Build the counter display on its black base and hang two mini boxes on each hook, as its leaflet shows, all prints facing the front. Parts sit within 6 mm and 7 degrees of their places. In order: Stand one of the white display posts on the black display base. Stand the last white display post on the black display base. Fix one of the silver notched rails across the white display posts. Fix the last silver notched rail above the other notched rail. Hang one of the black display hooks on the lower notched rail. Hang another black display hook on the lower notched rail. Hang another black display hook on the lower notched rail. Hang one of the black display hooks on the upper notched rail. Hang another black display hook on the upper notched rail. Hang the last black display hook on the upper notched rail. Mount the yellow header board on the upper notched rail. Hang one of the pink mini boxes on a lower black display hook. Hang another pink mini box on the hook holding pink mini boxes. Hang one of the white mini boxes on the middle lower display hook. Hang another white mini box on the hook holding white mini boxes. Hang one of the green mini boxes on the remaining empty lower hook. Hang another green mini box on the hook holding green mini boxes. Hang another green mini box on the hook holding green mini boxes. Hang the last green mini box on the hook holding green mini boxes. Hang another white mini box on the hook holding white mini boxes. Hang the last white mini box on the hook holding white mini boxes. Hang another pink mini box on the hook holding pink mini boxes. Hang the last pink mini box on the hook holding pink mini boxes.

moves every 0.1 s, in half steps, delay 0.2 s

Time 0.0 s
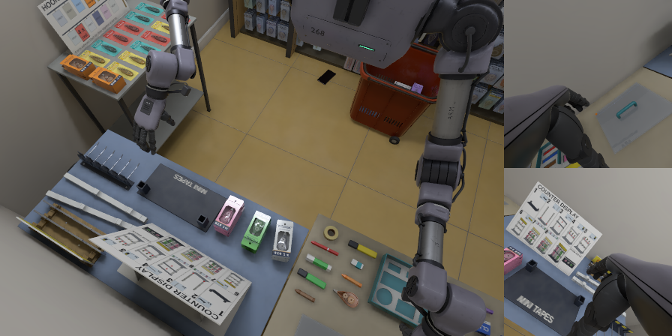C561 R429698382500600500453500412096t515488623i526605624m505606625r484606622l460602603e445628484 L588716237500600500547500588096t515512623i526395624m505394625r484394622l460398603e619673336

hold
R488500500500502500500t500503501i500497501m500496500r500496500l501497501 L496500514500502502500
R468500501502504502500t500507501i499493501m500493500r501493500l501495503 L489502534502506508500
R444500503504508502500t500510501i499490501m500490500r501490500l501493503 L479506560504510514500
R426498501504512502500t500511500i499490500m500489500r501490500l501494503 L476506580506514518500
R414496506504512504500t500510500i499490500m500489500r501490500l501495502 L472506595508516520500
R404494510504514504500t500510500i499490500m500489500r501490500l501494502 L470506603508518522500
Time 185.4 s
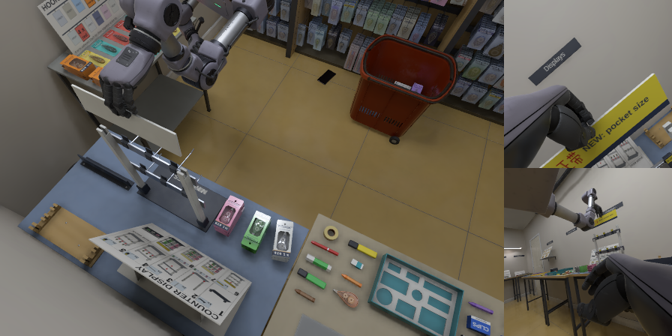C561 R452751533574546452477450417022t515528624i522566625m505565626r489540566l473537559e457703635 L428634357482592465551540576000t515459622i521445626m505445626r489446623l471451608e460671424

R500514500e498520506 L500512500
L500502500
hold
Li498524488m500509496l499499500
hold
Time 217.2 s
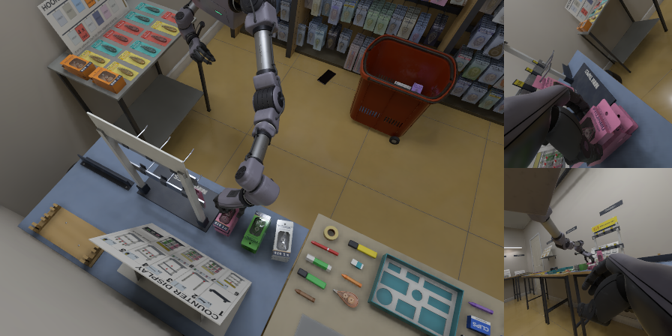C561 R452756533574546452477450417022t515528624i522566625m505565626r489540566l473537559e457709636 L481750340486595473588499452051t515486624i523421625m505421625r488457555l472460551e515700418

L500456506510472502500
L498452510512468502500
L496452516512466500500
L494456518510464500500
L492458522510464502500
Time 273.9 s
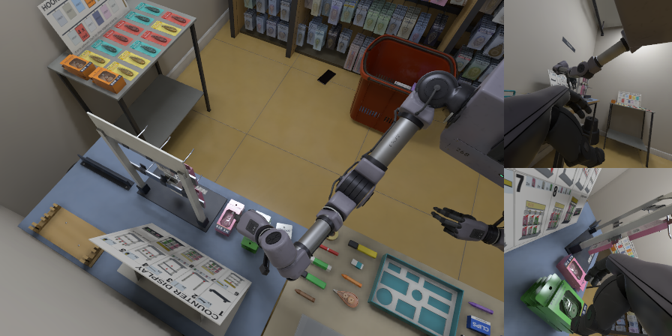C561 R502740321519590540411498546066t515507624i524587626m505587626r489540566l473538559e577709341 L668756341447547571582550527063t515492624i524414626m505414625r489460566l473462559e770709354

R502508500502498498500
R500504500
hold
hold
hold
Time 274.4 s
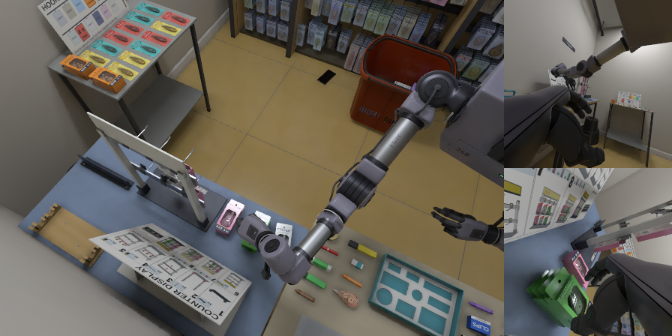C561 R503743321522586545410500544066t515507624i524587626m505587626r489540566l473538559e577707340 L668756341447547571582550527063t515492624i524414626m505414625r489460566l473462559e771709354

hold
R500518500500498500500
R500534498
R502538498500498500500
R502530498
R500518500
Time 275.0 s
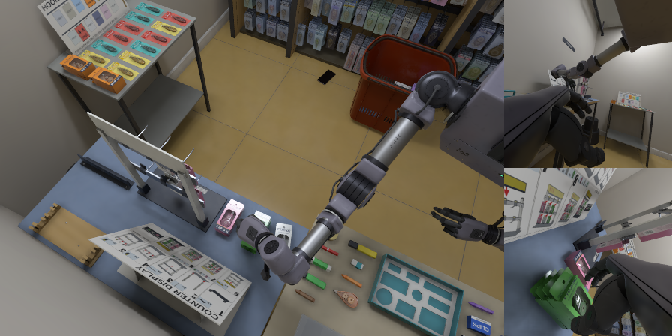C561 R502747321521587545410500543066t515507624i524587626m505587626r489540566l473538559e578707340 L668756341447547571582550527063t515492624i524414626m505414625r489460566l473462559e771709354

hold
hold
Rt500502500i500499500m500498500
Rt500505500i500496500m500495500
Ri500496500
Rt500505500i500496500m500495500
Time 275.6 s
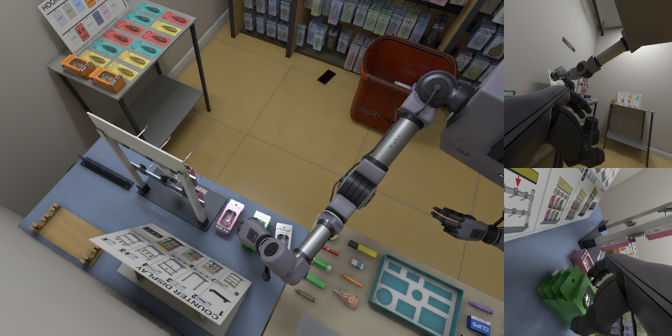C561 R502751321521587545409500542065t515507624i524587626m505587626r489540566l473538559e578708340 L668756341447547571582550527063t515492624i524414626m505414625r489460566l473462559e770709354

Rt500504500i500495500m500495500
Rt500504500i500495500m500494500
Rt500499500i500495500m500500499
Rt500502500i500499500m500498499
Rt500509500i500498500m500496499r500500499l500500499
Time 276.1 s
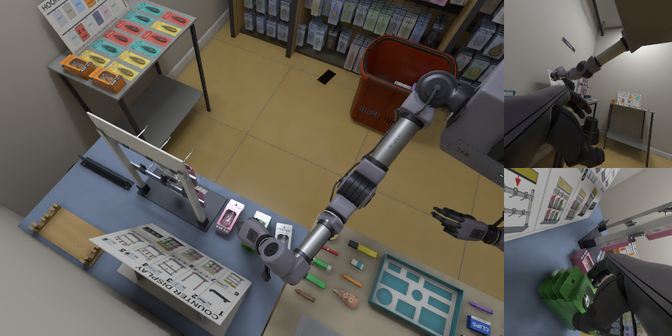C561 R502751321521587545409500542054t515512624i524581626m505580626r489540566l473538559e578708340 L668756341447547571582550527063t515492624i524414626m505414625r489460566l473462559e770709354

Rt501515499i500496500m500493499r500500497l500500497
Rt501516498i500494499m500493499
Rt501515498i499492499m500491498r500500497
Rt501515498r500500497l500500498
Rl500500498
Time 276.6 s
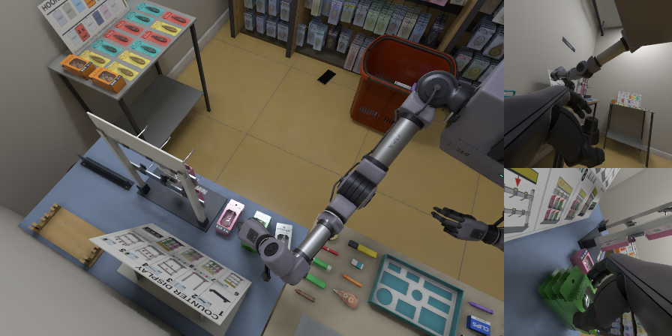C561 R502751321521587545409500542051t515514625i523580626m505580625r489540563l473538557e578708340 L668756341447547571582550527063t515492624i524414626m505414625r489460566l473462559e771709354

Rr500500497l500500498
R500498500l500501498
R500488500r500501497l500501498
R500476500
R500468500r500501498l500501498
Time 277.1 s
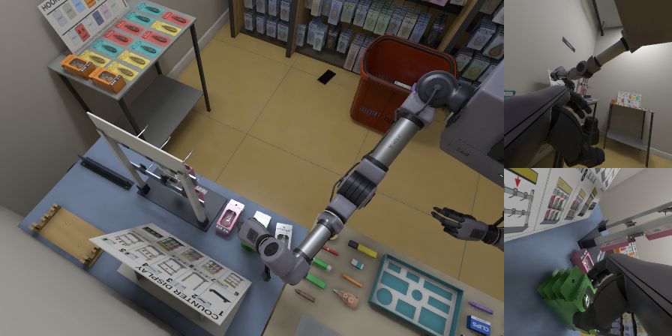C561 R503751321521587545409500542051t515514625i523579625m505579625r489540559l473538554e578708340 L668756341447547571582550527063t515492624i524414626m505414625r489460566l473462559e771709354

R500466500
R498470504496502502500
R496476508492502506500r500501499l500501499
R494478518486504508500
R491476528482508510500
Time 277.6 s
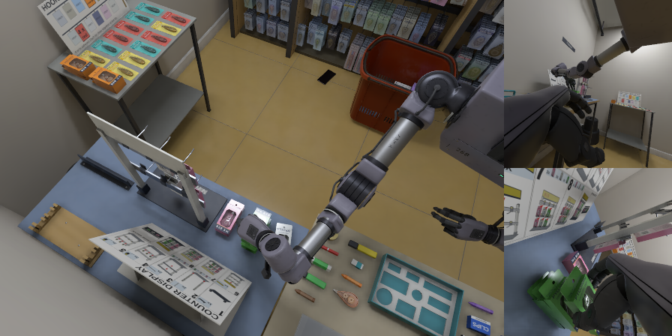C561 R502743321520588543410500543051t515514625i523579625m505579625r488542556l472540551e578708340 L668756341447547571582550527063t515492624i524414626m505414625r489460566l473462559e770709354

R485482542478508514500
R483490554474508516500
R483498558476508516500
R483500556478508514500
R487502542484506510500
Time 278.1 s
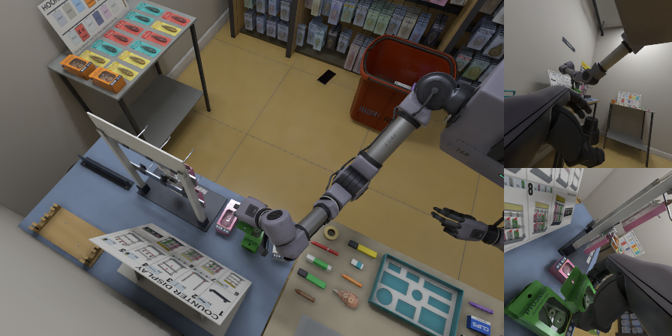C561 R498739331510597523413498549051t515514625i523579625m505579625r488543556l472540551e578718350 L668756341448547571582550527063t515492624i524414626m505414625r489460566l473462559e771709353

R493502528490502506500
R496500512496502504500
R500500504
R500500500500500500500
R500500500
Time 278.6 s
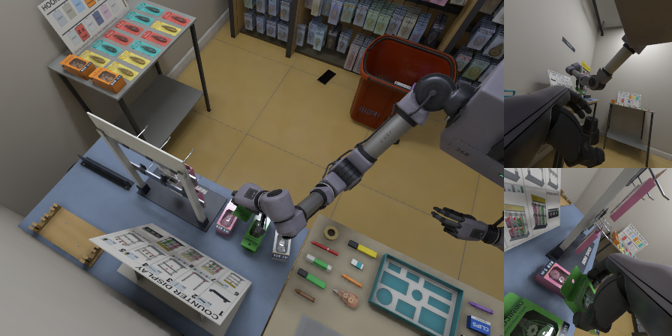C561 R496739339504599513415496553051t515514625i523579625m505579625r488543556l472540551e577724362 L668756341447547571582550527063t515492624i524414626m505414625r489460566l473462559e771709353

B500499500
B498490500
B495476500
B492461499
B491452499
B491451499
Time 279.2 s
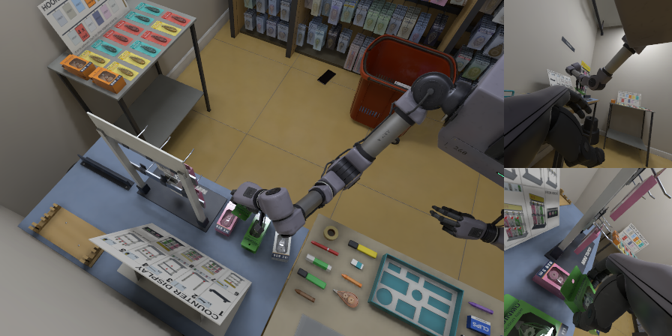C561 R494739342504599513415497553051t515514625i523579625m505579625r488543556l472540551e575724366 L666756344448547571582550527063t515492624i524414626m505414625r489460566l473462559e768709357

B492459499
B494473499
B498490500
hold
hold
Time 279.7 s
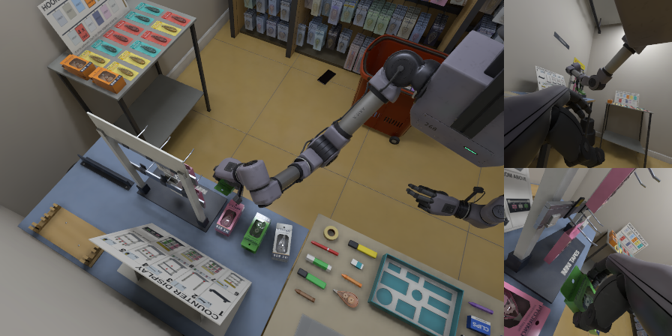C561 R479739363504599513415496553051t515514625i523579625m505579625r488543556l472540551e561724385 L651756365448546572582550527063t515492624i524414626m505414625r489460566l473462559e754709376

hold
hold
hold
R500500498
hold
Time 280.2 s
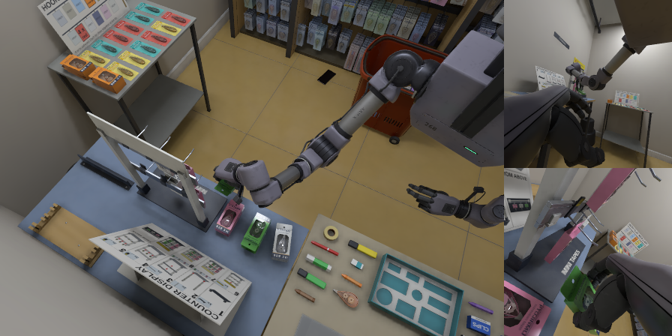C561 R480739362504599513415496553051t515514625i523579625m505579625r488543556l472540551e561724384 L652756364448547571582550527063t515492624i524414626m505414625r489460566l473462559e754709375

hold
R484502516494500504500
R469506533486500508500
R453510549480502514500
R439512555474502518500
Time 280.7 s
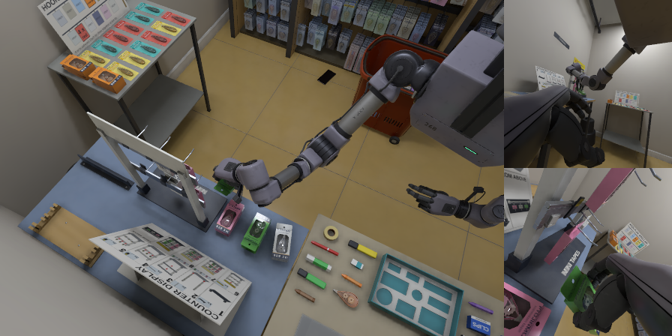C561 R478739363503599511415496553051t515514625i523579625m505579625r488543556l472540551e560725386 L652756363448547571582550527063t515492624i524414626m505414625r489460566l473462559e754709376

R431510559470500521500
R429506561468498521500
R429504559466498523500
R431500557466498523500
R435498555466498521500
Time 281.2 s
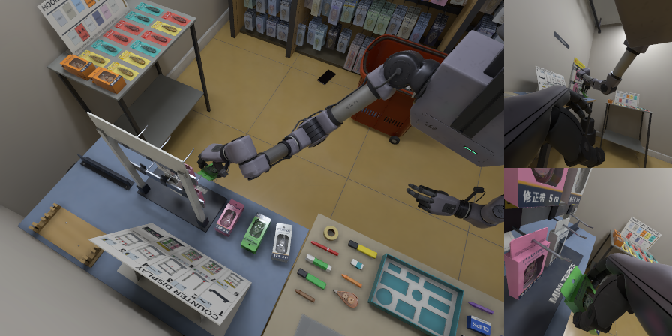C561 R461742377487598487416496554051t515514625i523579625m505579625r488543556l472540551e554726409 L652756364448547571582550527063t515492624i524414626m505414625r489460566l473462559e754709375

R435496553466498521500
R441494551466498519500
R447492549466496519500
R451492545466496519500
R457490539466498519500
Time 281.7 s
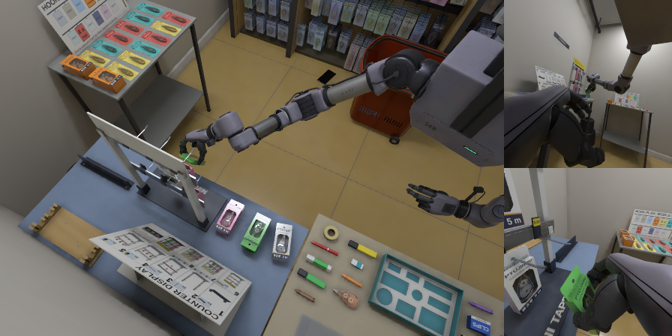C561 R443741390470586458415497553051t515514625i523579625m505579625r488543556l472540551e550720434 L652756364448547571582550527063t515492624i524414626m505414625r489460566l473462559e754709375

R461490531466496519500
R466492521466496519500
R474494506470496517500
R480496494474496512500
R484498486482498508500
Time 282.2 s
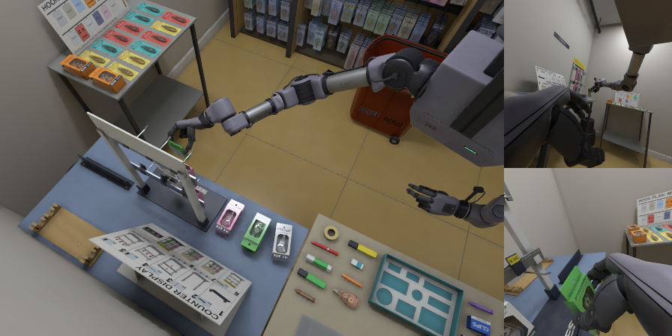C561 R431737398460563433414499551051t515514625i523579625m505579625r488543556l472540551e549714445 L652756364448547571582550527063t515492624i524414626m505414625r489460566l473462559e754709375

R488502482490500506500
R488502480
R490500482
R492498486
R496500492
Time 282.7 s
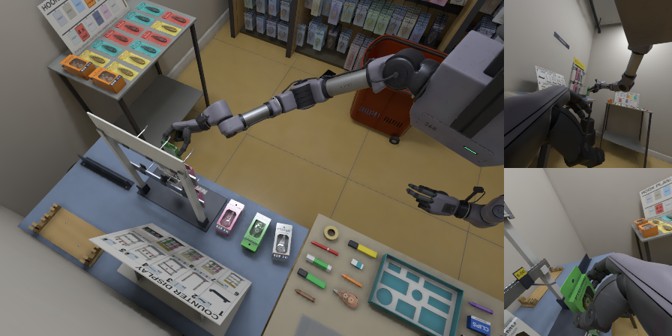C561 R426737395457549424413499549051t515514625i523579625m505579625r488543556l472540551e548715440 L652756364448547571582550527063t515492624i524414626m505414625r489460566l473462559e754709376

hold
hold
hold
R498500500
hold
hold
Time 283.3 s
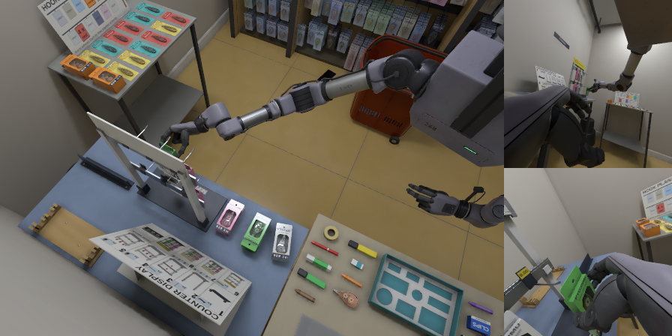C561 R425736392457549424413499549051t515514625i523579625m505579625r488543556l472540551e547716437 L652756364448547571582550527063t515492624i524414626m505414625r489460566l473462559e754709376

hold
hold
hold
R502500500
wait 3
R492498484500500498500
R483498470500500496500
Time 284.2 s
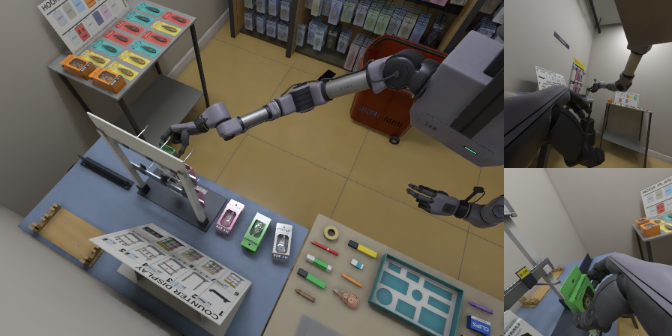C561 R425736392457549424413499549051t515514625i523579625m505579625r488543556l472540551e548716437 L652756364448547571582550527063t515492624i524414626m505414625r489460566l473462559e754709376

R483496468
R490498480502500498500
R494500490
R494500490
R492502484
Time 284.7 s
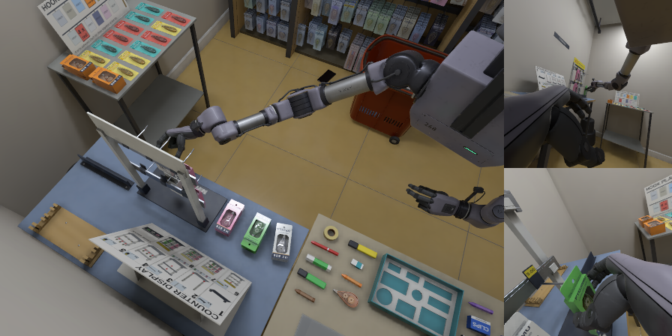C561 R423736387458550424413501549051t515514625i523579625m505579625r488543556l472540551e545715429 L652756364448547571582550527063t515492624i524414626m505414625r489460566l473462559e754709376

R490504482
R490504482
R490504482
R488502476
R486500474
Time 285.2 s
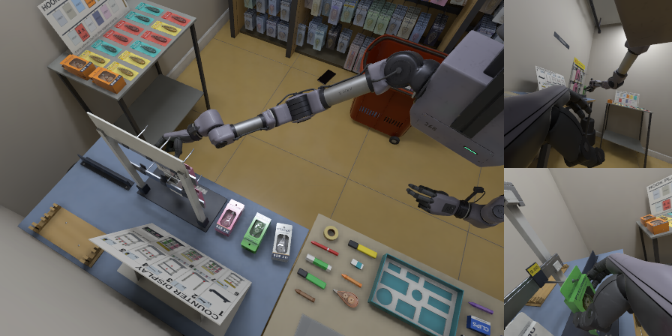C561 R420737383459551425413501549051t515514625i523579625m505579625r488543556l472540551e543713423 L652756364448547571582550527063t515492624i524414626m505414625r489460566l473462559e754709376

R483496472
R486496474
R486498476
R488500478
hold
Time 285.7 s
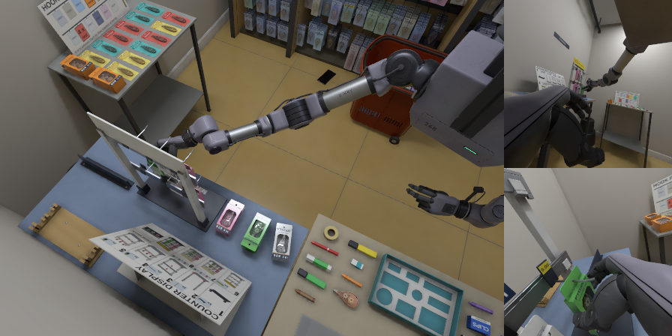C561 R416736376459551424413501549051t515514625i523579625m505579625r488543556l472540551e539709412 L652756364448547571582550527063t515492624i524414626m505414625r489460566l473462559e754709376

R498500496
hold
hold
Rt500511499i500494500m500493499
Rt500504500i500498500m500498500
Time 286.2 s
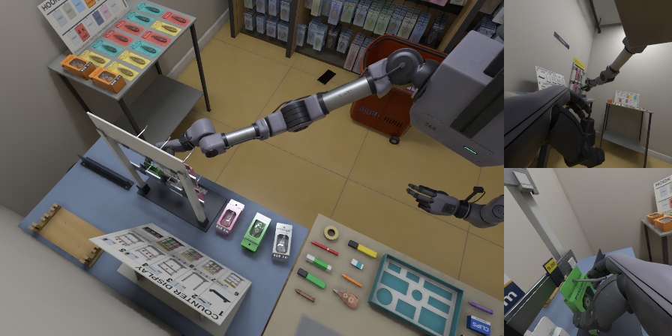C561 R415737373458551425413501549051t515514625i523579625m505579625r488543556l472540551e537706408 L652756364448547571582550527063t515492624i524414626m505414625r489460566l473462559e754709376

Rt500499500i500501500m500501500
hold
Ri500501500m500501500
Rt500499500i500501500m500501500
Rt500497500i500503500m500503500
Rt500495500i500505500m500505500r500499503l500499502
Rt500496500m500504500r500498506l501498505
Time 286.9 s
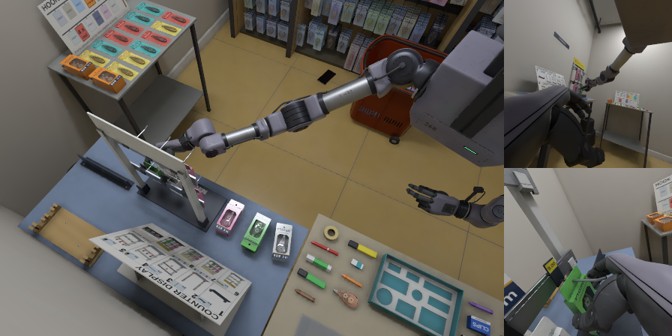C561 R415737373458551425413501549055t515512625i524581626m505581625r488543556l472540551e537706408 L652756364448547571582550527063t515492624i524414626m505414625r489460566l473462559e754709376

Rt500498500i500502500r500497507l501497506
R502500504r500499506l500498505
R510500520r500500504l500500504
R521500536t500499500i500501500m500501500
R523500538r500500502
